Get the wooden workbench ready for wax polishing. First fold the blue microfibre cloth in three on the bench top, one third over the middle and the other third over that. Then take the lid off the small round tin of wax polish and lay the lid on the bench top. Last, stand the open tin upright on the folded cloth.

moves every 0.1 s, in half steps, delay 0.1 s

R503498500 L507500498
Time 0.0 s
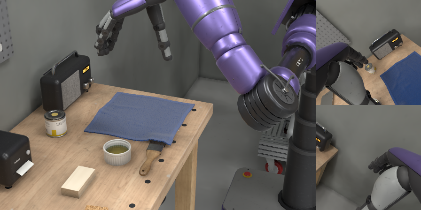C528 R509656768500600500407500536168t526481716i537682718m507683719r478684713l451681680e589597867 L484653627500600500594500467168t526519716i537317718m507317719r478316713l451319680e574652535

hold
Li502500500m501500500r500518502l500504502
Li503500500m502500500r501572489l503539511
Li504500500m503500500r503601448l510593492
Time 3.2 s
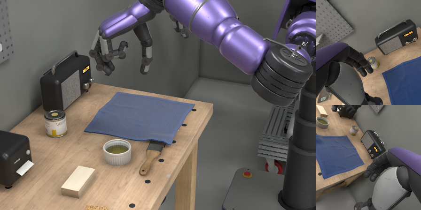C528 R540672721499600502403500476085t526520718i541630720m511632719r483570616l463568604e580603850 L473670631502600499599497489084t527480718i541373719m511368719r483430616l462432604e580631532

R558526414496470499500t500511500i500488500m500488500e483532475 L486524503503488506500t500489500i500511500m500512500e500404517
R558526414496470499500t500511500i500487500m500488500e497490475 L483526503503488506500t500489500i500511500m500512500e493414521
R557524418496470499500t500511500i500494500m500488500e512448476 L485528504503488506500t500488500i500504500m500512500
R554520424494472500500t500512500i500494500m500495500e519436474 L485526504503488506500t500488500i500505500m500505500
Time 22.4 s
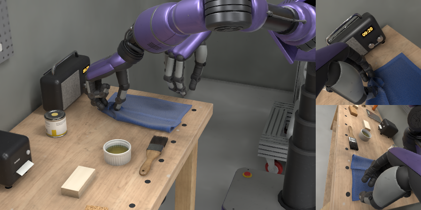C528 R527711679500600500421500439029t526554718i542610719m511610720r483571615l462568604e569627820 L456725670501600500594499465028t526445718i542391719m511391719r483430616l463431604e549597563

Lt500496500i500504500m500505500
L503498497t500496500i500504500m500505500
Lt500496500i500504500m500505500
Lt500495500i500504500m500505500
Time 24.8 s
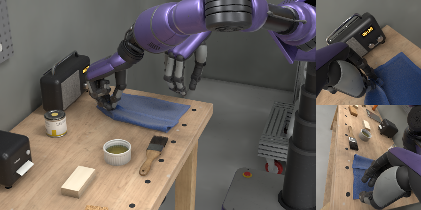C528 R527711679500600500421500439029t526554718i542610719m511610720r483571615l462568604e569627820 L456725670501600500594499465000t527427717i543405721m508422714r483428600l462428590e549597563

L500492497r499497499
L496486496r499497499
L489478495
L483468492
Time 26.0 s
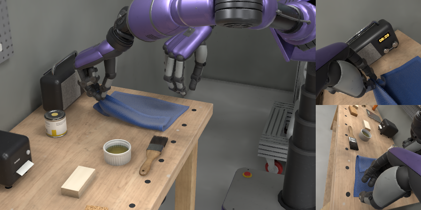C528 R527711679500600500421500439029t526554718i542610719m511610720r483571615l462568604e569627820 L447710663500600501593500465000t526427717i542405721m508422714r482425598l461427589e555594559

L501496493
hold
hold
L504498490
L504498482
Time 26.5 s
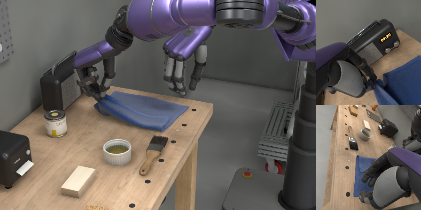C528 R527711679500600500421500439029t526554718i542610719m511610720r483571615l462568604e569627820 L447709662501600500594499465000t526427717i542405721m508422714r482425598l461427589e556594559

L504498467
L504500456
L502500449
L502502452
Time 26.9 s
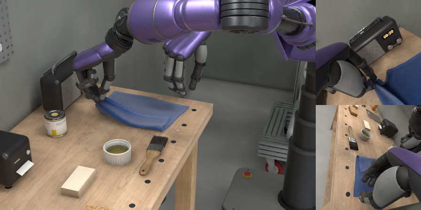C528 R527711679500600500421500439029t526554718i542610719m511610720r483571615l462568604e569627820 L447709656500600500593500464000t526427717i542405721m508422714r482425598l461427589e559597554

L500512475
L497522500
L499522510
L500512508
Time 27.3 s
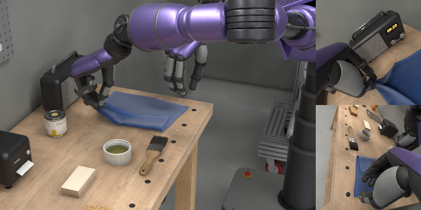C528 R527711678500600500421500439029t526554718i542610719m511610720r483571615l462568604e569627820 L446713650501600501593500464000t526427717i542404721m508422714r482425598l461427589e561601551

L501502504
hold
hold
hold
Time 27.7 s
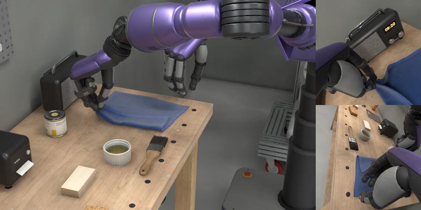C528 R527711679500600500421500439029t526554718i542610719m511610720r483571615l462568604e569627820 L446715652501600500594499465000t526427717i542405721m508422714r482425598l461427589e559600553

hold
hold
L503496497
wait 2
L499498499
L494500500
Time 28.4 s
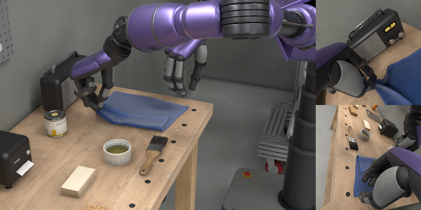C528 R527711679500600500421500439029t526554718i542610719m511610720r483571615l462568604e569627820 L446714652501600500594499465000t526427717i542404721m508422714r482425598l461427589e559600553

L487506504
L480510509
L478512509
L478510509
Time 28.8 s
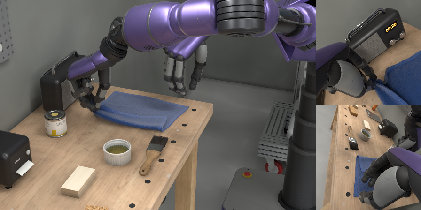C528 R527711679500600500421500439029t526554718i542610719m511610720r483571615l462568604e569627820 L442716653501600499593499465000t526427717i542405721m508422714r482425598l461427589e555598557

L483504506
L492502503
hold
hold
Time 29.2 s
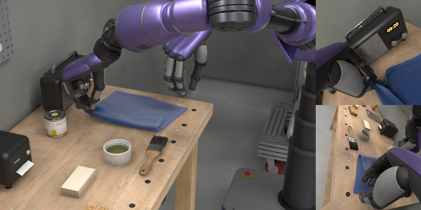C528 R527711679500600500421500439029t526554718i542610719m511610720r483571615l462569604e569627820 L438718655502600499593498464000t526427717i542405721m508422714r482425598l461427589e551596561

hold
L506496503
L511496508
L519494518
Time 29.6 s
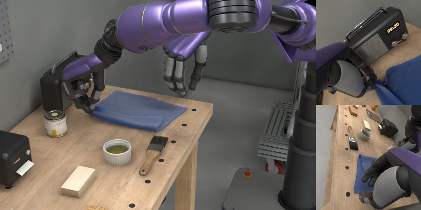C528 R527711679500600500421500439029t526554718i542610719m511610720r483571615l462568604e569627820 L438718656501600500594499465000t526427717i542404721m508422714r482425598l461427589e551597561

L524492526
L526492531
L527494529
L520494519
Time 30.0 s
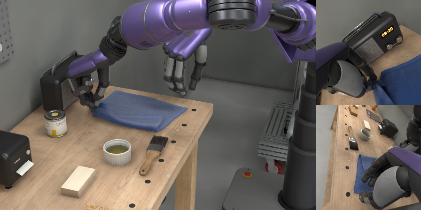C528 R527711679500600500421500439029t526554718i542610719m511610720r483571615l462568604e569627820 L442717661500600500594500465000t526427717i542404721m508422714r482425598l461427589e551595562

L514496511
hold
hold
hold
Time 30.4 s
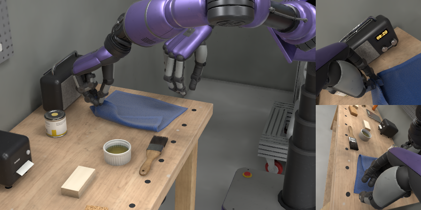C528 R527711679500600500421500439029t526554718i542610719m511610720r483571615l462568604e569627820 L445717665500600499594500465000t526427717i542404721m508422714r482425598l461427589e550594563

Lt505458481
L504496499t504470487i495518492m501504497r500501503l501501503
Lt501498497i498498498m502485503r500503507l501501506
Lt500519501i500481501m503470506r500504514l502505510
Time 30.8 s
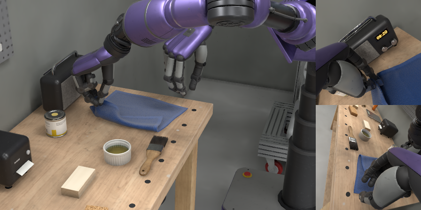C528 R527711679500600500421500439029t526554718i542610719m511610720r483571615l462568604e569627820 L445717665501600500594499465000t526427717i543404721m508421714r482425599l461427590e550594563

Lt499525502i499484499m502477504r500502507l501503511
Lt499523502i499488498m501481502r500500504
Lt500508501i499498499m501492501r500500504l501500503
Lt500499500i500501500r500500504l501500502
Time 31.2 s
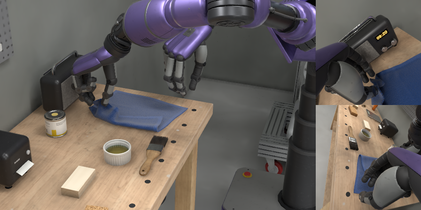C528 R527711679500600500421500439029t526554718i542610719m511610720r483571615l462568604e569627820 L445717665501600500594499465033t526449718i541386719m511393718r483429610l462431602e550594563

Lr500500503
L506494497500496500500m500499500r500501502
L511488497500492500500
L520478497500484500500
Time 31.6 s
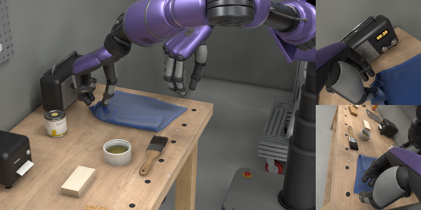C528 R527711679500600500421500439029t526554718i542610719m511610720r483571615l462568604e569627820 L445717665501600500594499466035t526449718i541387719m511388719r483429615l463431604e551594563

L528468497499476501500
L534462497497472500500e483474526
L535460498499472499500e482468533
L535462495497470497500e481458543
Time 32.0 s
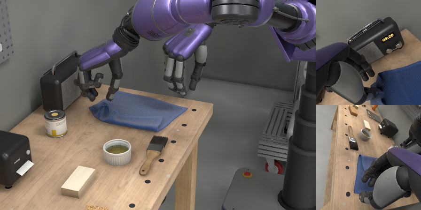C528 R527711679500600500421500439029t526554718i542610719m511610720r483571615l462568604e569627820 L450710664499600501598501483035t526448718i541387719m511387719r483430615l463431604e553592561

L537464494496470496500
L532462498497472494500
L531466497497474494500
L525474497496482496500
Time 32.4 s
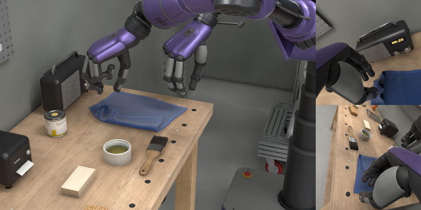C528 R527711679500600500421500439029t526554718i542610719m511610720r483571615l462568604e569626820 L457702664498600502600502506035t526448718i541387719m511387719r483430615l463431604e555586563

L517484497496490496500
L508494497497496494500
L504498499
hold
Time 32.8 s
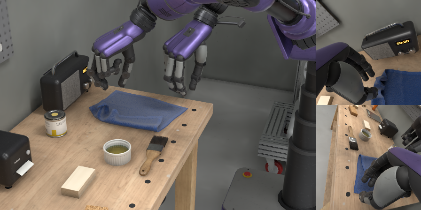C528 R527711679500600500421500439029t526554718i542610719m511610720r483571615l462568604e569626820 L460698663499600501599501517035t526448718i541387719m511387719r483430615l463431604e555581566

hold
L500500497500504500500t500497500i500503500m500504500
L493506496500510500500t500495500i500505500m500505500
L484514493500518500500i500505500m500505500
